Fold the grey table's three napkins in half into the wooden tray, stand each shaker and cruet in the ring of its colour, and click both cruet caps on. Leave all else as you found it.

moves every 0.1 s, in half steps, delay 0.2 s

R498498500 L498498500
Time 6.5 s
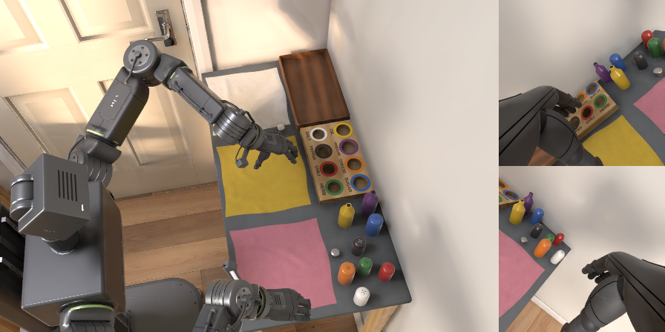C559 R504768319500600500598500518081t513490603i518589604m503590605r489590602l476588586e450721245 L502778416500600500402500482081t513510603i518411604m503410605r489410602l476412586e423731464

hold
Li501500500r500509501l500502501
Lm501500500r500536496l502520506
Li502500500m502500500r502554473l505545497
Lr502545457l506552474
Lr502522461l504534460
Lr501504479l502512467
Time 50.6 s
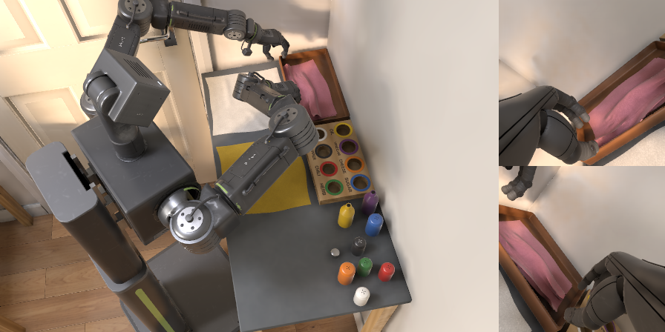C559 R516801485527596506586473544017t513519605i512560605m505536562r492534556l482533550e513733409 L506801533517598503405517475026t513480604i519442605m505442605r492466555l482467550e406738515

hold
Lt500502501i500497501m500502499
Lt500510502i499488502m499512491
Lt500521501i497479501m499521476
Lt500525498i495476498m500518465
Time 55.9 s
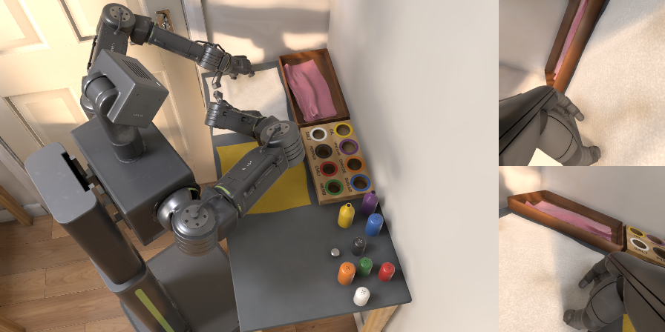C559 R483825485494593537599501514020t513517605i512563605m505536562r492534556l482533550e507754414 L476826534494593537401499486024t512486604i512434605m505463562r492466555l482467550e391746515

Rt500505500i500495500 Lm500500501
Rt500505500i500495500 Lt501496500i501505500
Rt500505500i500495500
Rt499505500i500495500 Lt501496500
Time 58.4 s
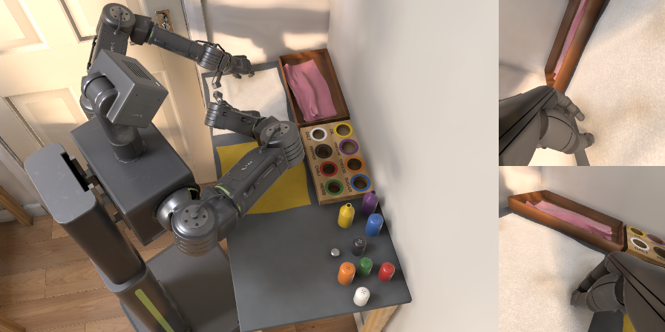C559 R483825485493593537599501514000t513536605i515543605m505537553r492534548l482534544e507754414 L476825534494593537401499486007t512469605i512434605m505463563r492466555l482467550e391745515

Lt501494499
Lt501493499
Rr500501499 Lt501493499i500502500
R502502498 Lt502492497i501508499m500500499
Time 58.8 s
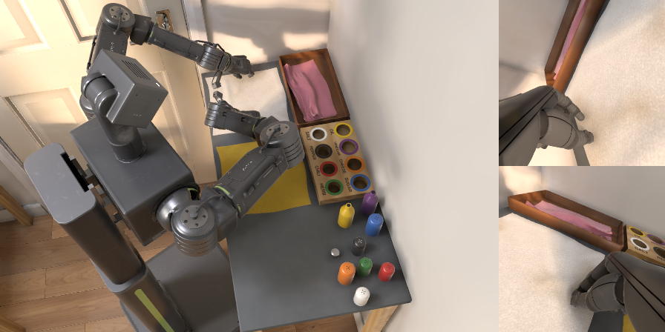C559 R483825485493593537599501514000t513536605i515543605m505538553r491535547l482535543e507754414 L475825534494593537401499486005t512466605i512434605m505463563r492466555l482467550e391745515

Lt502488495i501513498m500500497r500500498l500500498
Lt502487493i502516497l501500498
Lt501491496m500500497r500500498
Lt500494498i501510498m500500497r500500498l501500498
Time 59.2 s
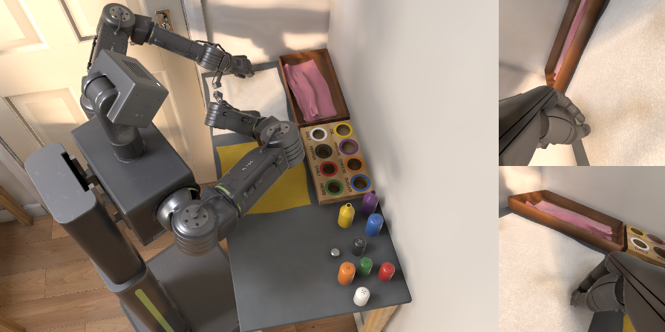C559 R483825485493593537599501514000t513536605i515543605m505538553r491536547l482535543e507754414 L476826534494593537401499486000t514455602i513439604m505463561r492466554l482467549e391746515

R500498498 L500498498500500500500r500500498
Lm500500497r500500498l500500498
Lt500494498r500500498l500500498
Lt501493497i502508498m500500497r500500498
Li502508498r500500498l500500498
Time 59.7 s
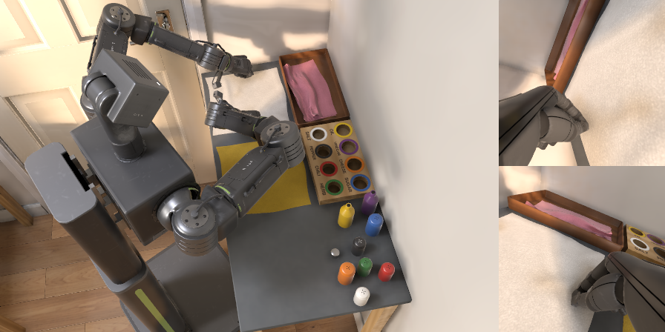C559 R483825485493593537599501514000t512537605i515543605m505538553r491536547l482535543e507754414 L476826534494593537401499486000t514452601i513444604m505463558r492466551l483467546e391746515

Lt500492497i501509498r500500498l500499498
Lt498508503i499498501m500501506r500500506l500500505
Lt498507503i499501501
Li500502501
Li500503501
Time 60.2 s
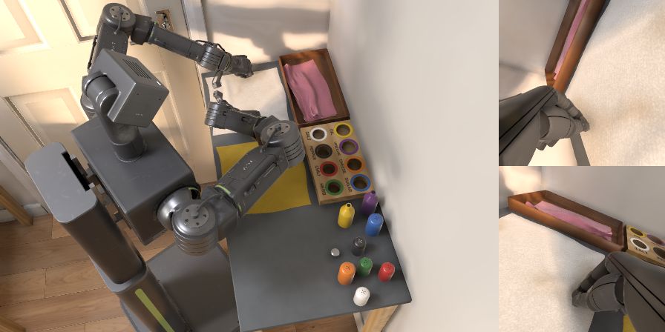C559 R483825485494593537599501514000t511537605i515543605m505538553r491536547l482535543e507754414 L476826534494593537401499486000t514454603i513445604m505462556r492466550l482467545e391745515

Li500504500
Li500505500
Li501507500
hold
Li501508499
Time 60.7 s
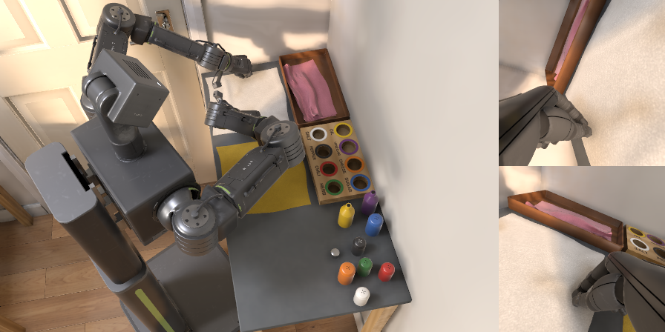C559 R483825485494593537599501514000t511537605i515543605m505538553r491536547l482535543e507754414 L476825534494593537401499486000t513459604i513447606m505463561r492466555l482467550e391745515

Li501510499
hold
Li502510498
Li502510497
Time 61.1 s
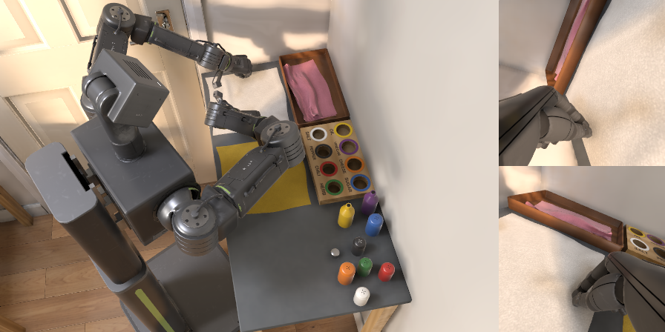C559 R483825485494593537599501514000t511537605i515543605m505538553r491536547l482535543e507754414 L476825534494593537401500486000t513460605i513450607m505463562r492466555l482467550e391745515

Li502510497
Lt501491498i502511497
Lt501485495i502516495m500500498r500500497l500500498
Lt502481493i503520492m500500497
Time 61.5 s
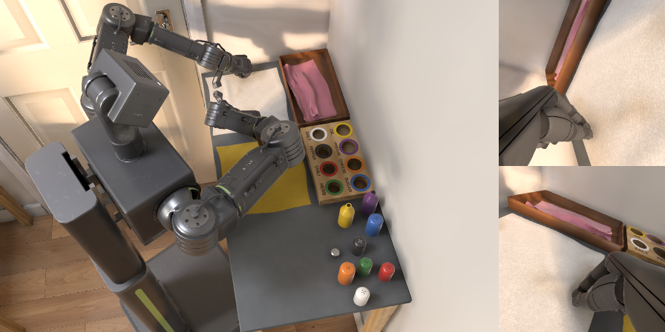C559 R483825485494593537599501514000t510537605i515543605m505538553r491536547l482535543e507754414 L476825534494593537401500486000t513462605i514453606m505463562r492466555l482467550e391745515

Ll501500498
Lm500500497r500500498l501499498
Lr500500498
Lm500500497r500500498l500500498
L498502496r500500498l500500498
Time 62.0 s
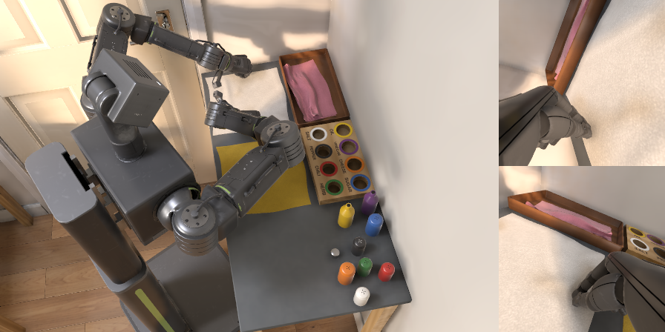C559 R483825485494593537599501514000t510537605i515543605m505538553r491536547l482535543e507754414 L476825535494593537401500486000t512461605i514454606m505462559r492466552l483467547e391745515

Lr500500498
Lm500500497r500500498l500500498
L500498498500500500500r500500498l500499498
Lr499499498
Lm500500498
Ll500499499
Rt504514494i502486494 Lt502485494i502517493l500499500
Rt503501499i500499499m500499503r500499503l500500501 L498500496t501500500i500504498m500502501r500500502l500500501
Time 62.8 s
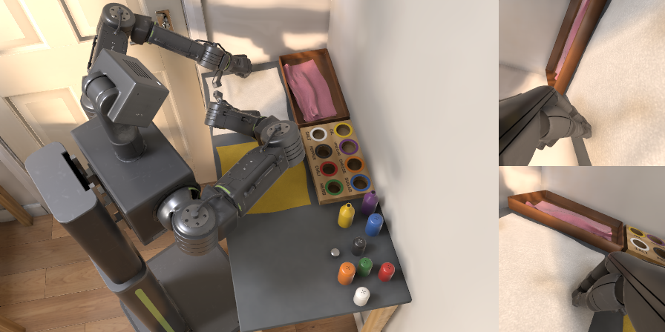C559 R483825485494593537599501514000t510537605i515543605m505538553r491536547l482535543e507754414 L476825535494593537401500486000t512461605i515454606m505461556r491465548l482466543e391745515

Rt502481501i499517501m500499507l501499504 Lt500519501i498486500m500501503r500501505l501501504
Rt502477500i498523500m500500507r500498507l501498506 L496500496t501527500i499480500m500503505l501502506
Rt501477500i499520500m500500505r500499504 L496498496t501522500i499479499m500501504
R500498496t500482498i499513499m500500504l500499503 Lt500519498i499480498m500500502r500500502l500501503
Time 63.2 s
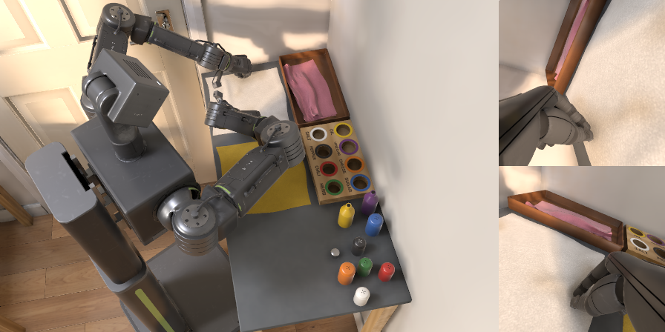C559 R483825485494593537599501514001t512530605i514550606m505537557r492535550l482534545e507754414 L476825534494593537401500486000t512468606i514451606m505462557r491466551l482466545e391745515

Rt500492499i500506499r500500502 Lt500509499i499486498m500500502r500500502
Rl500500501 Lt500504499i500496500m500500502l500500501
Rl500500501 Li500502501r500500502
R498498498r500500501 Li500504501
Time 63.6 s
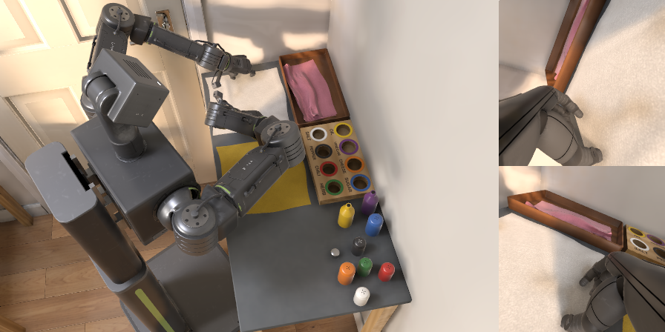C559 R483825485494593537599501514030t513510604i513568605m505537562r492534554l482533549e507754414 L476825534494593537401500486033t512490605i512427604m505463561r491466554l482467549e391745515

L498498498500500498500i500503500
hold
R500500498 Li500501500
hold
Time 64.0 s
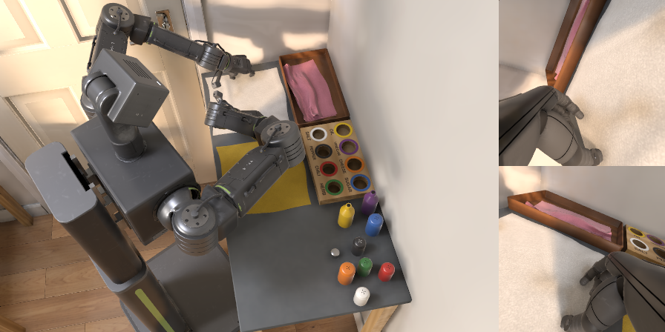C559 R483825485494593537599501514031t513509604i513569605m505537562r492534555l482533550e507754414 L476825534495593537401500486030t513490604i513431605m505463562r491466555l482467550e391745515

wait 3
R500502496 L500502496
R500504498 L500504496
R500506498 L500506498
R498508498 L500508498
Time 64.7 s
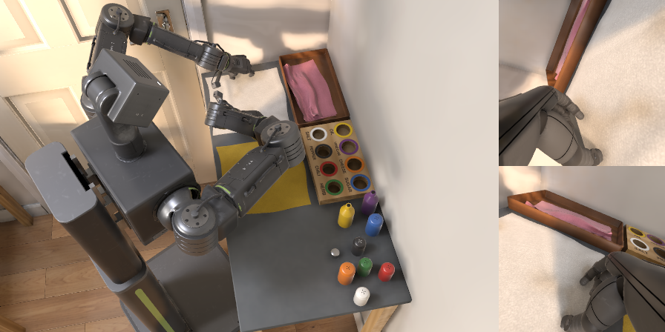C559 R483825485494593537599501514031t513509604i513569605m505537562r492534555l482533550e507754414 L476825534495593537401500486030t513490604i513431605m505463562r491466555l482467550e390746515

hold
R498506498i500500501
Ri499500501
hold
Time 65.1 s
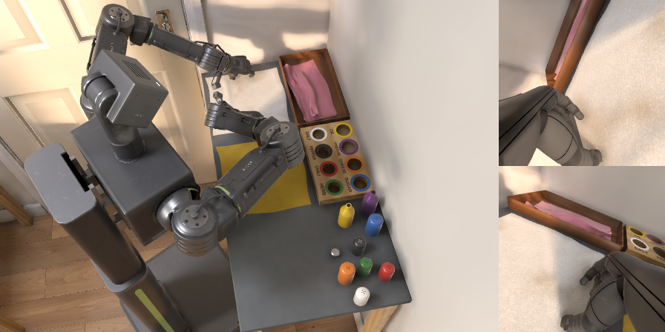C559 R483826485494593537599501514030t513510604i513569605m505537562r492534555l482533550e507754414 L476826534495593537401500486030t511490604i512432605m505463562r491466555l482467550e391746515

R500506500500500502500t499500500 Lt502499501
Lt503499501i502499501
hold
hold
L498508500t503499500i502499500
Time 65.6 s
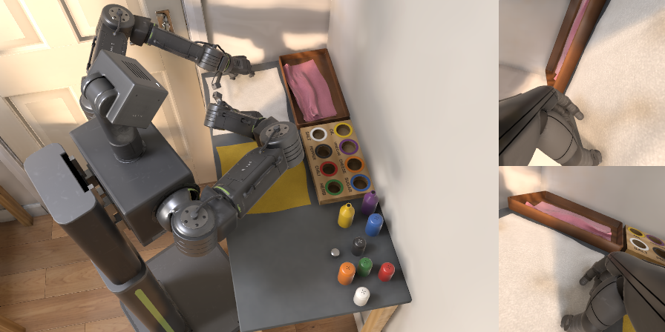C559 R483826485494593537599500514030t513510604i513569606m505537562r492534555l482533550e507754414 L476826534495593537401500486030t511490605i512432605m505463562r491466555l482467550e391746515

R500506498500500500500 Lt503499500
hold
R500506498500500498500
Lt504499500
hold
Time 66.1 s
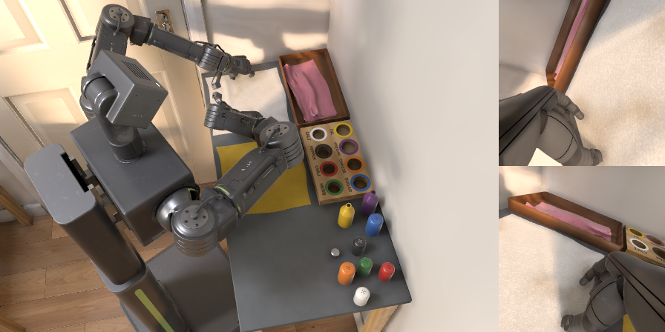C559 R483826485495592538599500514030t513510604i513569606m505537562r492534555l482533550e507754414 L476826534495593537401500486030t512490605i513431605m505463562r491466555l482467550e391746515

Ri499500499
hold
Rt500501501
R500506500
Rt499501501
Ri501500500
Lt504499500
hold
Lt505499500
Rt499500500
R500506500500500500500
Lt505499501
hold
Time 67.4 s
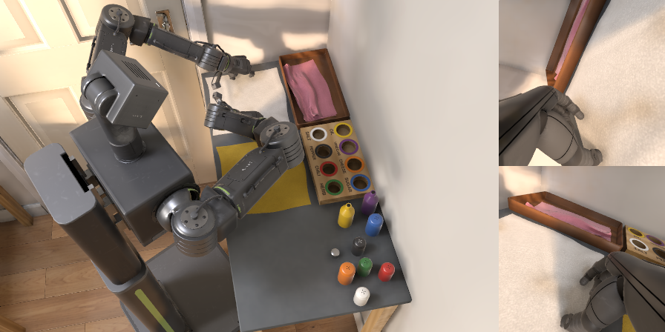C559 R483825485495593538599500514030t513510605i513568605m505537562r492534555l482533550e507754414 L476826534495593538401501486030t512490604i513431605m505463562r491466555l482467550e391746515

Rt499500499 Li501499500
hold
hold
hold
Rt499505500i500495500 Lt502496500i500504500
